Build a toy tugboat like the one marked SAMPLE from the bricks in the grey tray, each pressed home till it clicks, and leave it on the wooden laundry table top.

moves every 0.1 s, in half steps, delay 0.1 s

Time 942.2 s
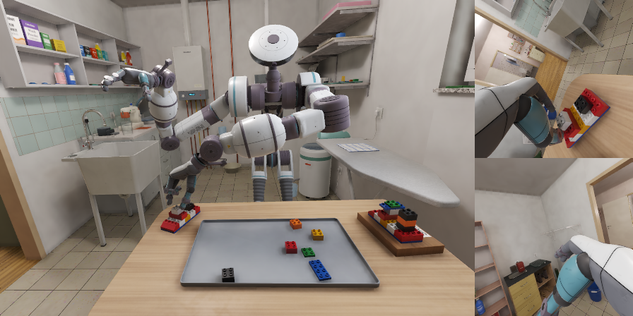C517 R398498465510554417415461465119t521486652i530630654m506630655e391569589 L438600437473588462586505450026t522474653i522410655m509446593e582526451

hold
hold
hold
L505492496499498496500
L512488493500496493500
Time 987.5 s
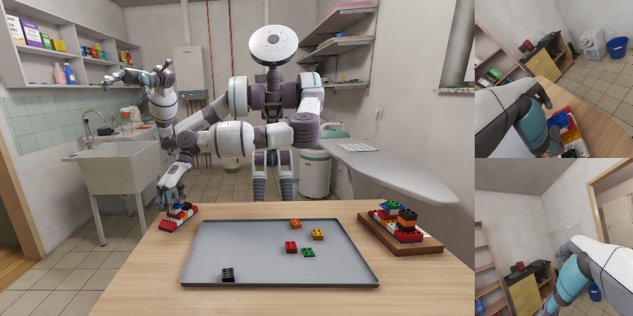C517 R398497466510554417415461465119t521486652i530630654m506630655e391569589 L435604435501600496539503592026t524474632i525410635m509445593e560541460

L503512498505500511500
L503510498509500519500
L503508498510500525500t501502502
L505508496514500529500
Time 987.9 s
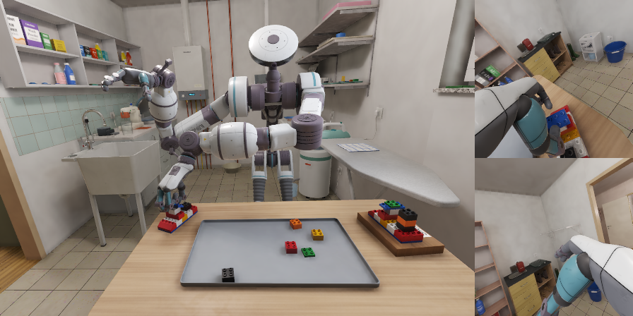C517 R398497466510554417415461465119t521486652i530630654m506630655e391569589 L435605435494600500538502592027t524475633i525410635m509445593e564543459

L505500496515500531500t500499500e556536496
L506500498515500531500t499498499
L504498499515500531500t499497499
L506504501514500529500
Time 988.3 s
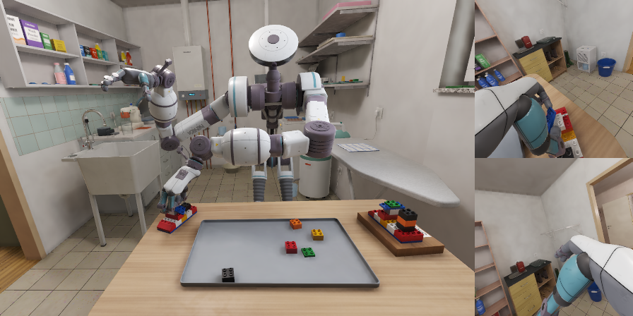C517 R398497465510554417415461465119t521486652i530630654m506630655e391569589 L435605434474596509538501593027t524475634i525410635m509445593e575551458

L504500499513500528500
L504502502511500522500
L503500500509500516500e525518504
hold
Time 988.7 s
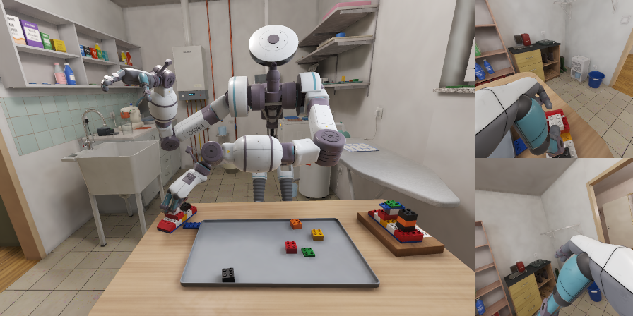C517 R398498465510554417415461465119t521486652i530630654m506630655e391569589 L436605435456588518537500593025t524474634i525410635m509445593e584560460

L498498501
hold
hold
hold
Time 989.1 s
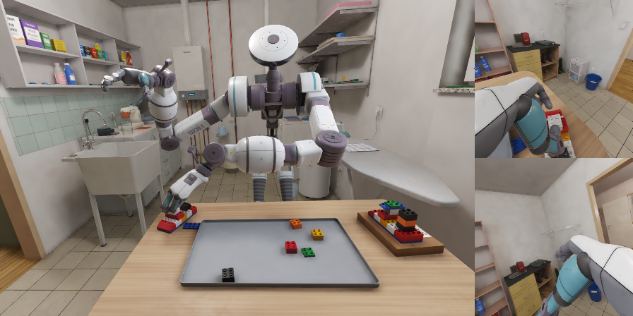C517 R398498465510554417415461465119t521486652i530630654m506630655e391569589 L435605435454586520538499593025t524474634i525410635m509445593e586561460

L502492499
L503482500499498498500
L509470499497496492500
L516466495492492486500
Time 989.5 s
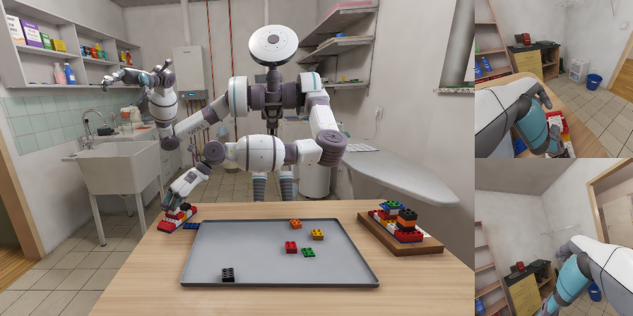C517 R398498465510554417415461465119t521486652i530630654m506630655e391569589 L436603435454587519537499593025t524474634i525410635m509445593e586560460

L531470488490488480500
L542482487490484473500e493452483
L549494482489484468500e489450485
L549506482489484468500e485458489
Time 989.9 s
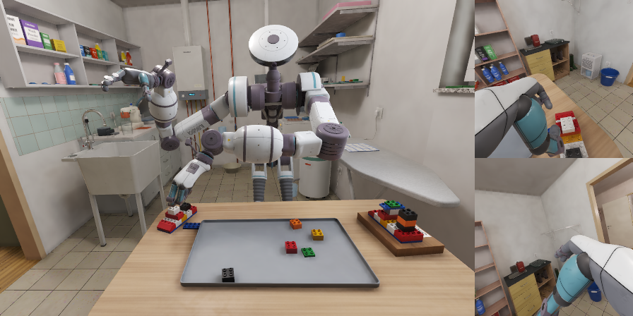C517 R398498465510554417415461465119t521486652i530630654m506630655e391569589 L444597432467594509528501596025t524474634i525410635m509445593e585552457

L543522484492484469500
L533538488492484469500
L521542492493486470500
L512542496494486475500
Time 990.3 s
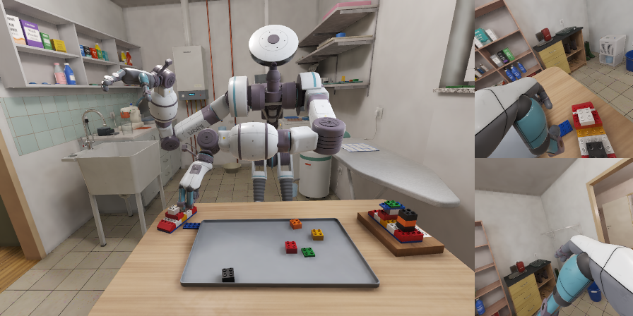C517 R398498465510554417415461465119t521486652i530630654m506630655e391569589 L453603429487599500517502598025t524474634i525410635m509445593e581547456

L504538499496490481500
L502536499497492485500e466500507
L500526497e479498505
L500518500
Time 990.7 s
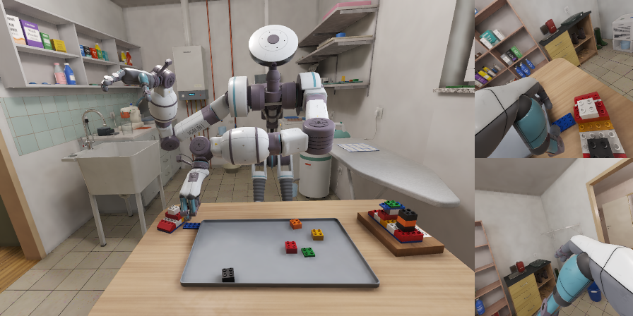C517 R398498465510554417415461465119t521486652i530630654m506630655e391569589 L454610428499600498511502599025t524474634i525410635m509445593e573547458

hold
hold
hold
hold
L497508500
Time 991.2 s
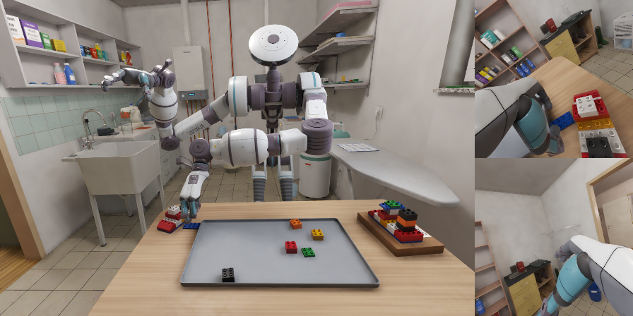C517 R398498465510554417415461465119t521486652i530630654m506630655e391569589 L454612428500600497510503599025t524474634i525410635m509445593e572547458

L497516500
L497530500500500497500
L499536498
L499536498500500500500
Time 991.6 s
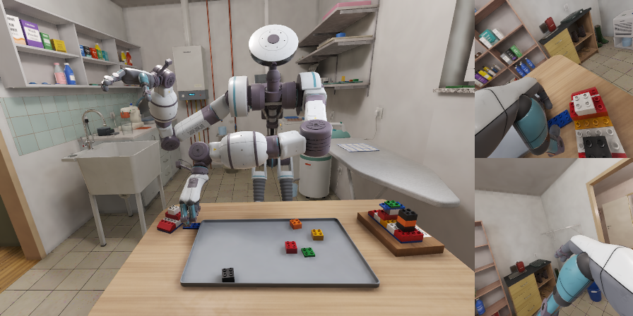C517 R398498465510554417415461465119t521486652i530630654m506630655e391569589 L454616428501600498511502599025t524474634i525410635m509445593e571549459

L500528500e501530509
L500518500e503532510
L500512500e503528510
Le502516506
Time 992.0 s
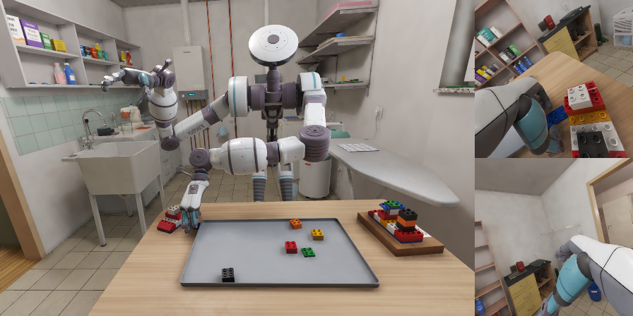C517 R398498465510554417415461465119t521486652i530630654m506630655e391569589 L454622428501600498511502599025t524474633i525410635m509445593e571555461

hold
hold
L500500500
Lt500498500i500502500
Lt500495500i500505500
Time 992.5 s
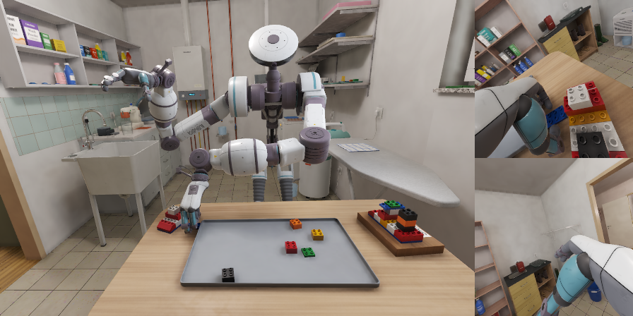C517 R398498465510554417415461465119t521486652i530630654m506630655e391569589 L454622428501600498511502599025t524473633i525410635m509445593e571557462

hold
Li501505500
Lt500498500i501505500
Lt500498500i501505500
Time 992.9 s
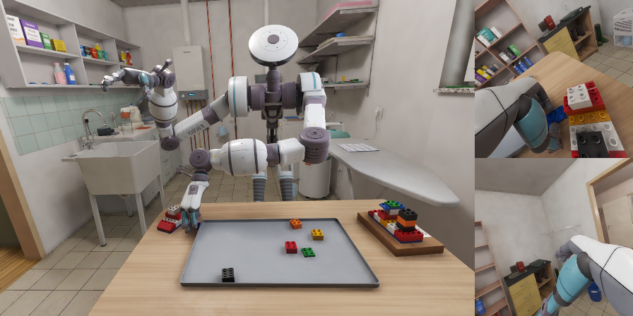C517 R398498465510554417415461465119t521486652i530630654m506630655e391569589 L454622428501600498511502599017t524469634i526416635m509445593e571557462

Lt500498500i500505500
Lt500497500i500502500
Lt500498498i500503498m500500499
Lm500500498
Lt501497499i501505499m500500497
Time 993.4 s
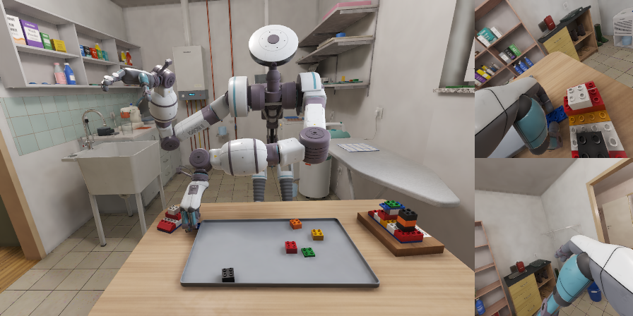C517 R398498465510554417415461465119t521486652i530630654m506630655e391569589 L454622428501600498511502599014t524467634i526420635m509445593e571557462

Li501505499
Lt500496499m500500498
Lt500495498i501506498m500500498
Lm500500498
hold
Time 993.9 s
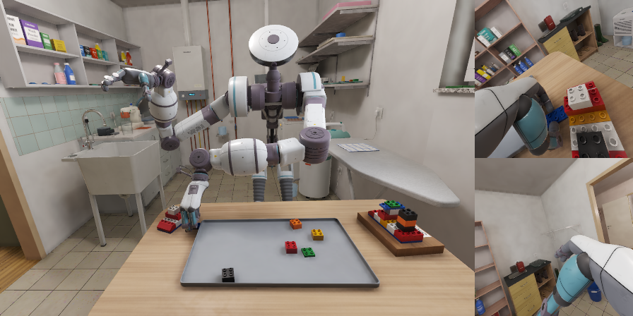C517 R398498465510554417415461465119t521486652i530630654m506630655e391569589 L454622428501600498511502599013t524466634i526420636m509445588e571557461

L496498501t500494498i501508497m500500498
L493490500
L493474500t500492497i501510496
L497454500
L498432501500502500500t501490496m500500499e502464486
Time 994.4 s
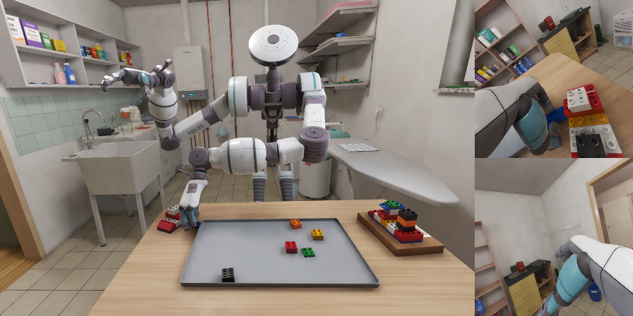C517 R398498465510554417415461465119t521486652i530630654m506630655e391569589 L453620428501600498510502599013t524466634i526421636m509445586e570556461

L498416501500504500500i502511495m500500498e504454482
L498402501500508500500e506448481
L497394502502512499500t501489495i502512494e507446483
L497388502502512499500e506420478
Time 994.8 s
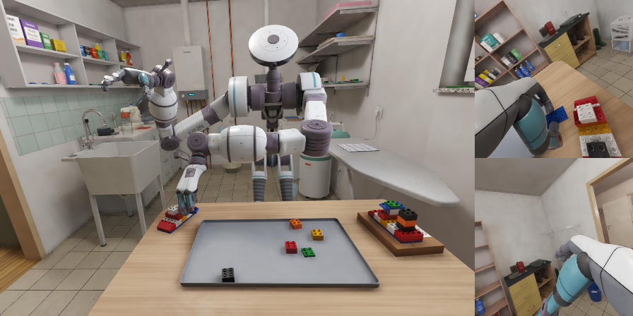C517 R398498465510554417415461465119t521486652i530630654m506630655e391569589 L452603428500600497514503599013t524466634i526421636m509445585e571547458

L495388504502512499500t501487495i503513494m500500499e504404478
L491388504500512500500e500406483
L488392507500512500500e496398488
L483406507500510500500t501486494i502514493m500500499e491410494
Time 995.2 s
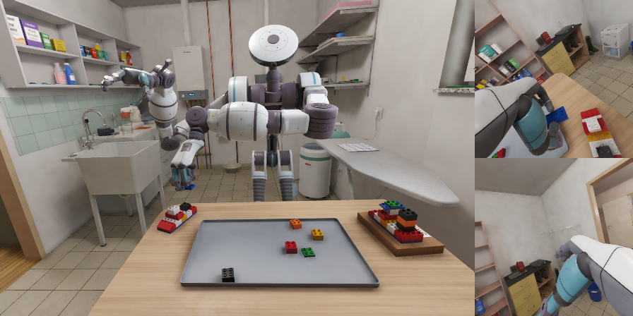C517 R398498465510554417415461465119t521486652i530630654m506630655e391569589 L451579429500600497522503597013t524466634i527421636m509445584e572530454

L478420511502510499500e486436501
L471446514502508499500t501485493i501515492m500500498e476464505
L466466515500506500500e473466507
L463500517500506500500t502483493i503516492e471482508
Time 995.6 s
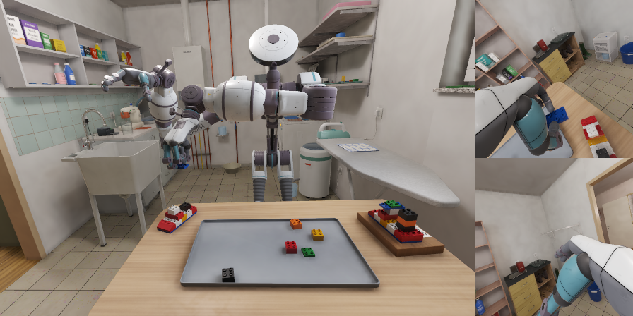C517 R398498465510554417415461465119t521486652i530630654m506630655e391569589 L447562431500600498529502596013t524467634i526421636m509445582e569515454

L463526517500506500500e470504510
L468564514500508500500t501482492i503517492m500499499e476534508
L473582510498510501500e485546506
L482600506501510502500t502481491i503518491e495554504
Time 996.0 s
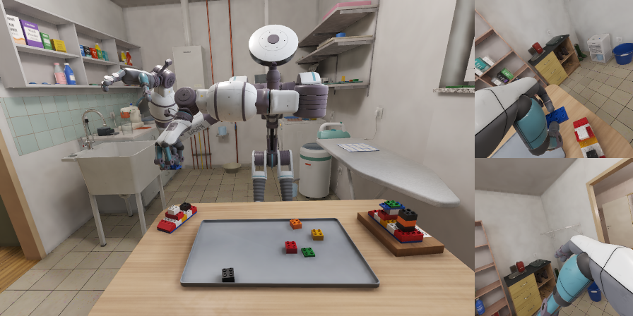C517 R398498466510554417415461465119t521486652i530630654m506630655e391569589 L439567435501600498534502594013t524467634i527421636m509445581e563515456

L488604507501512502500e501556504
L494598505498510501500t502480491i503519490m500500499e504554505
L497584502498508501500e505564506
L498570501e504576509
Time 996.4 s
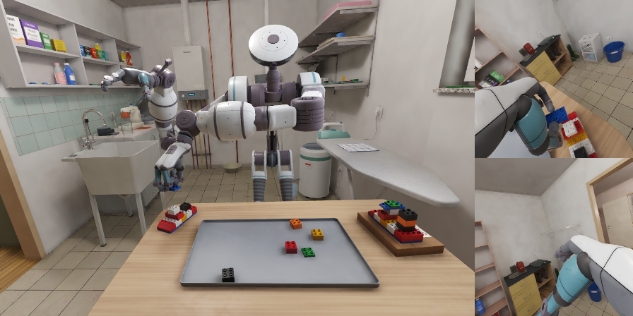C517 R398497465510554417415461465119t521486652i530630654m506630655e391569589 L436588436500600497541502591013t524466634i526421636m509444580e562526457

L499554498501502502500
L499536498
L500522500
L501512502
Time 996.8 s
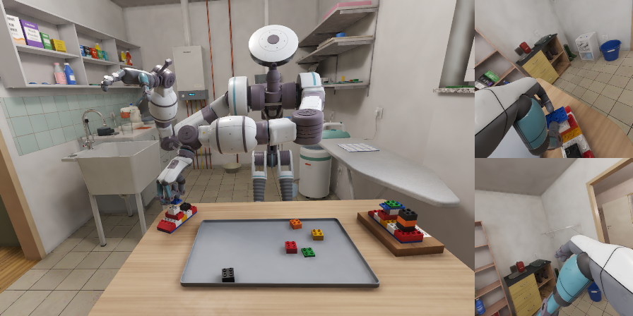C517 R398498465510554417415461465119t521486652i530630654m506630655e391569589 L436600436500600498543502590013t524466635i526421636m509444580e563538458

hold
L500502500
hold
hold
L500500500502500503500
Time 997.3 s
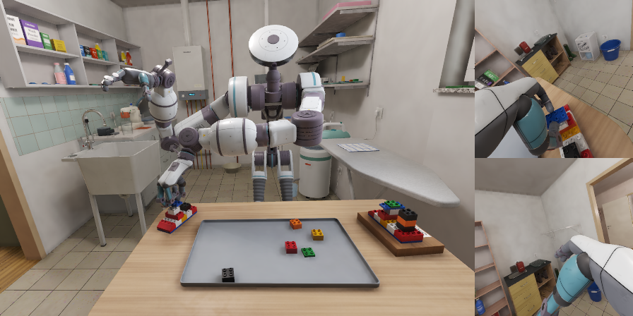C517 R398498465510554417415461465119t521486652i530630654m506630655e391569589 L436602436500600498543502590013t524466635i526421636m509444580e563539458

L499502498505500506500
L500506497507500507500
L500510497507502507500
L502512499
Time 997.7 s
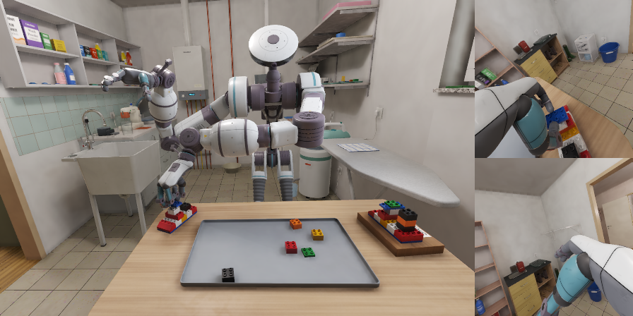C517 R398498465510554417415461465119t521486652i530630654m506630655e391569589 L435602436496600501543501590013t524466635i526421636m509444580e564540458

L500512500502500503500
L498508501
hold
L500502500
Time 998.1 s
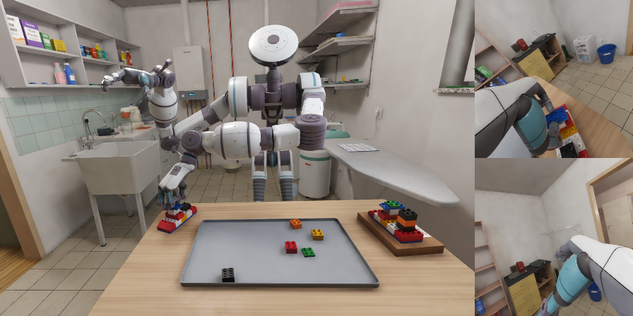C517 R398498465510554417415461465119t521486652i530630654m506630655e391569589 L435604436494600503543500590013t524466635i526421636m509444580e566543458

hold
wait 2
L500502500
L500504500
L500506500
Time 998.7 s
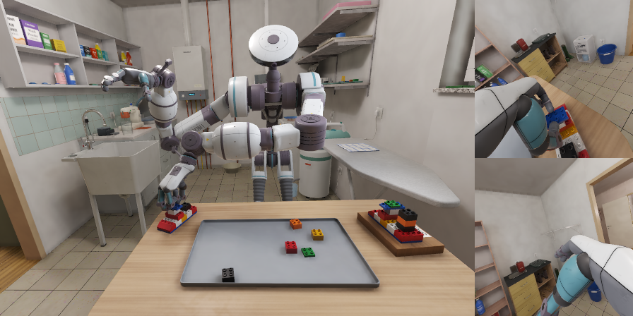C517 R398498465510554417415461465119t521486652i530630654m506630655e391569589 L435605436494600503543500590013t524466635i526421636m509444580e566543458

L500508500
L500510500
L500512500
hold
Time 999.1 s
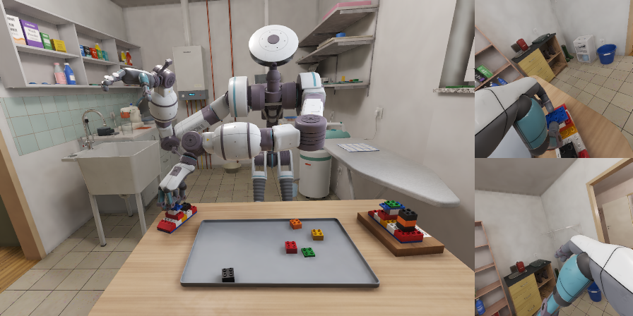C517 R398497466510554417415461465119t521486652i530630654m506630655e391569589 L435605436494600503543500590013t524466634i526421636m509444580e566543459

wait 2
L500506500t501489496i502510496
L500504500t500500501i500501500
L500502500t500501500i500499500
L500500500t500501500
Lt500502500i500498500
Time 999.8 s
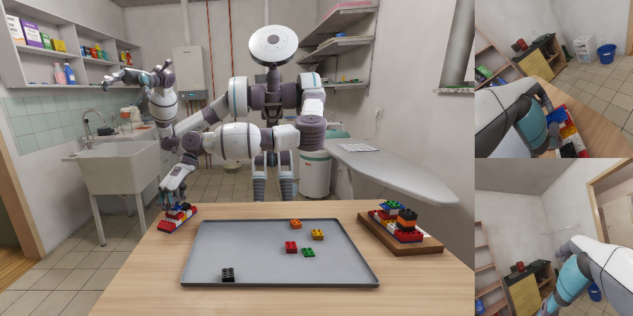C517 R398498465510554417415461465119t521486652i530630654m506630655e391569589 L436605436494600503543500590015t524467634i526420636m509444580e566543459

Lt500502500i500498500
Lt500505500i499495500m500500501
Lt501507499i499491499m500501506
L500494500m500500507
L500486500t500501499m500500507
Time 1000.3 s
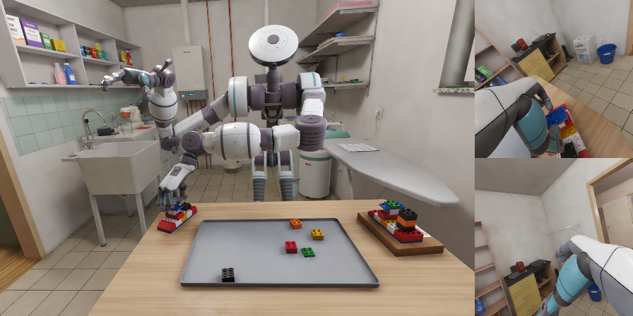C517 R398498465510554417415461465119t521486652i530630654m506630655e391569589 L436605436494600503543500590023t524472634i525415636m509445582e566543459

L500480500m500500507e498482497
L500480500
Lm500501504
hold
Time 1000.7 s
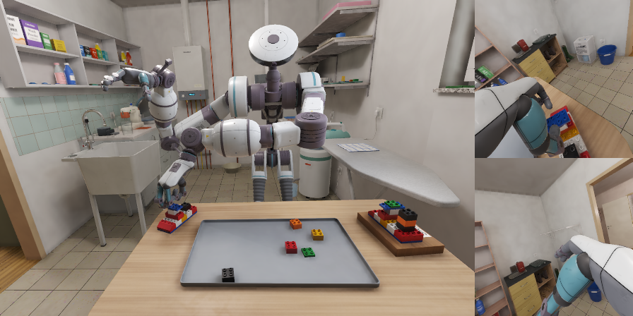C517 R398497465510554417415461465119t521486652i530630654m506630655e391569589 L435601436494600503543500590026t524474633i525410635m509445592e566541458

L500500500
hold
L501498502
L503492508500500497500
L506488515503502493500
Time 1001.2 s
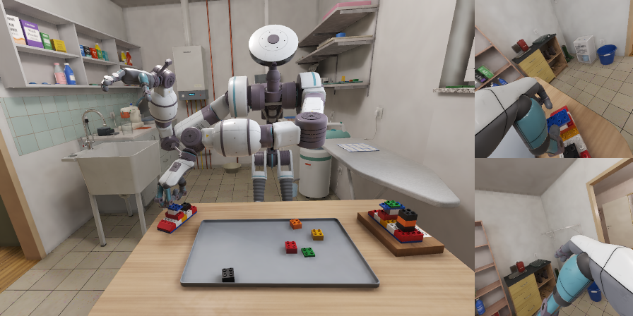C517 R398498465510554417415461465119t521486652i530630654m506630655e391569589 L436601436494600503543500590025t524473633i525410635m509446593e566541458

L513492528505502489500
L519506536507502485500
L514514529503502488500
L506520515503502493500
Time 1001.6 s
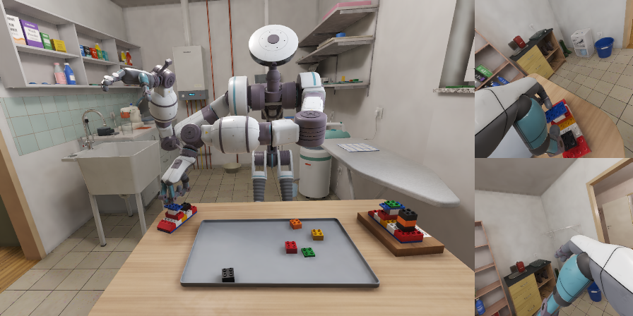C517 R398498465510554417415461465119t521486652i530630654m506630655e391569589 L439600442502600506544494589025t524473633i525410635m509446593e565539458

L501520504
L500520500502500499500
L500520500e497502502
L500526500
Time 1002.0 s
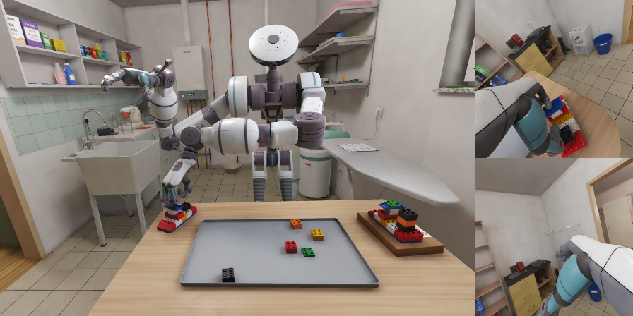C517 R398497465510554417415461465119t521486652i530630654m506630655e391569589 L439603443504600507545492589025t524473633i525411634m509446593e565541458

L500528500
L501530502i499498503
Li499496505
hold
